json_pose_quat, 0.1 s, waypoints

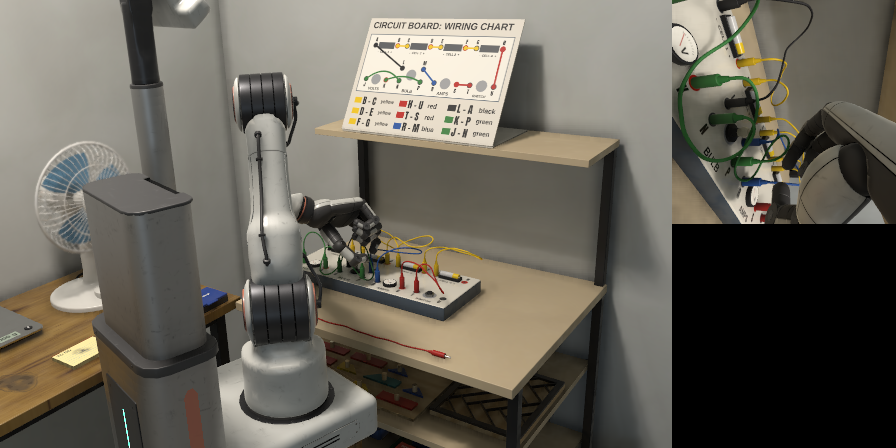R 503 279 847, 33 -64 -70, 94 31 16, 8, tips 24 46 155, 25 88 157, 9 62 105, -14 57 94, -31 56 84. Camera -537 -967 1519, 56 75 -34, 79 -61 -5
{"arm": {"position": [0.503, 0.279, 0.847], "rotation": [0.353, 0.564, 0.728, -0.166], "gripper": 0.008, "thumb": [0.024, 0.046, 0.155], "index": [0.025, 0.088, 0.157], "middle": [0.009, 0.062, 0.105], "ring": [-0.014, 0.057, 0.094], "little": [-0.031, 0.056, 0.084]}}

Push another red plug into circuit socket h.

{"arm": {"position": [0.483, 0.276, 0.863], "rotation": [0.306, 0.648, 0.683, -0.144], "thumb": [0.025, 0.045, 0.155], "index": [0.025, 0.087, 0.157], "little": [-0.030, 0.055, 0.083]}}
